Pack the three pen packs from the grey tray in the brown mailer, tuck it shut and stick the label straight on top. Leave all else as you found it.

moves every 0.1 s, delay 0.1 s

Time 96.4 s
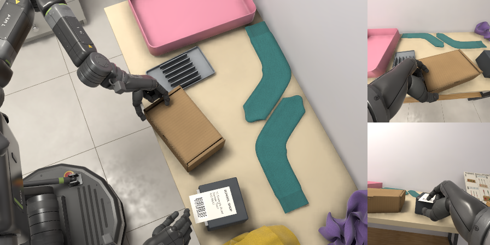C569 R500779288541554573574433508013t515527624i515566625m506544575r490540566l478540559e426774182 L481779364530583452419495441046t515495625i515412625m507457575r490460566l479461559e398734435

L500497495514498491500i499500500e519497493
L500501495515498489500i502502500
L500506494514499490500
L501506495512499491500
L504504499508499493500
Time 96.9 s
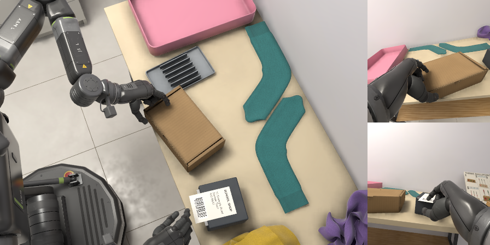C569 R500779288541554573574433508013t515527624i515566625m506544575r490540566l478540559e426774182 L481780362545586475422523441046t515495625i514412626m507457575r490460566l479461559e407735432

L506502502505500496500
L509500506
L510500508501500499500
L511499510
L511499510t500499500
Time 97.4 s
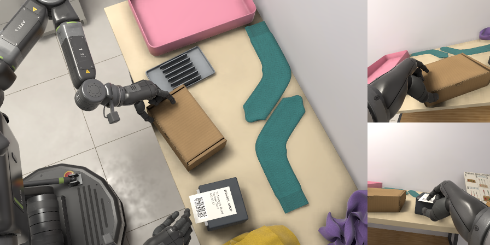C569 R500779288541554573574433508013t515527624i515566625m506544575r490540566l478540559e426774182 L486781365549585481424531443046t515495624i515412626m507457575r490460566l479461559e410737430

L510499509
L508497507e498495501
L501491503
L495484501
L492479501
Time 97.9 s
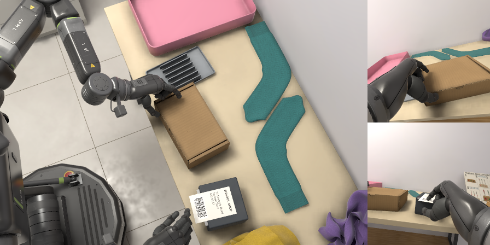C569 R500779288541554573574433508013t515527624i515566625m506544575r490540566l478540559e426774182 L489778368550585481424531443046t515495624i515412626m507457575r490460566l479461559e408735431

L494478502
L497485502
hold
hold
hold
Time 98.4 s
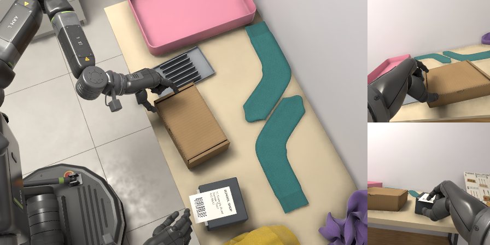C569 R500779288541554573574433508013t515527624i515566625m506544575r490540566l478540559e426774182 L488772369550585481424531443046t515495624i515412626m507457575r490460566l479461559e406732432

hold
hold
L497499499
hold
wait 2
R506499501 L499499500
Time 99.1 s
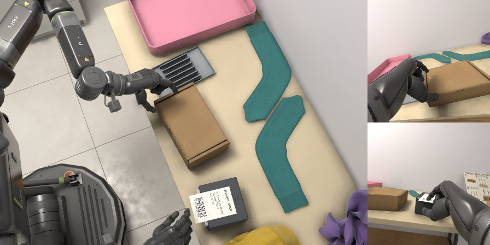C569 R500779288541554573574433508013t515527624i515566625m506544575r490540566l478540559e426774182 L487772368550585481424531443046t515495624i515412626m507457575r490460566l479461559e406732432

R512500503
R516500504
R516501504 L499499500
R515500504
R513500503
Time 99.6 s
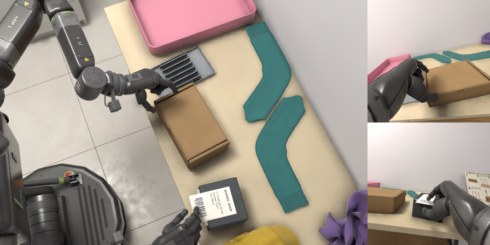C569 R506780290541554573574433508013t515527624i515566625m506544575r490540566l478540559e430775184 L487772368549585481424531443046t515495624i515412626m507457575r490460566l479461559e406732432

R508499502
hold
hold
Rt500502500i500498500
Rt500505500i500495500
hold
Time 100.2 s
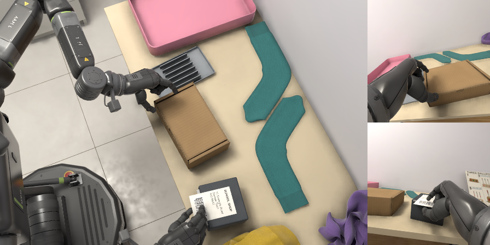C569 R510780291541554573574433508012t515527624i515566625m506544575r490540566l478540559e433776186 L487771368550585481424531443046t515495624i515412626m507457575r490460566l479461559e406732432

Rt500504500i500495500
Rt500503500i501495500
Rt500503500i501495500
Rt500503500i501495500
Rt500504500i500495500
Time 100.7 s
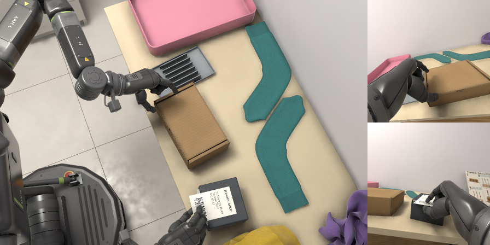C569 R510780291541554573574433508001t515534624i516557626m506544575r490540566l478540559e433776186 L487771368550585481424531443046t515495624i515412626m507457575r490460566l479461559e406732432

Rt500504500i500495500
Rt500504500i500499500
Ri500500499
Rt500505499i501493498m500500499r500500499
Rt501508497i502488496m500500497r500500497l501500498
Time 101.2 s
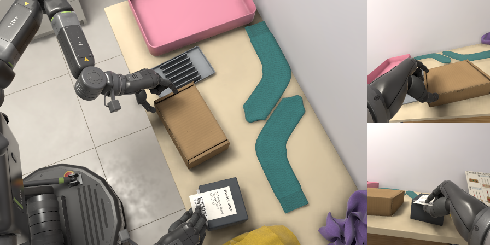C569 R510780291541554573574433508000t515536625i516556626m506544575r490540566l478540559e433776186 L487771368550585481424531443046t515495624i515412626m507457575r490460566l479461559e406732432

Rt501511496i503485495
Rm500500497r500500497l501500497
Ri502487495m500500497r500500497
R499500500500500500500m500500497r500500497l500500498
Rm500500497r500500497l500500498
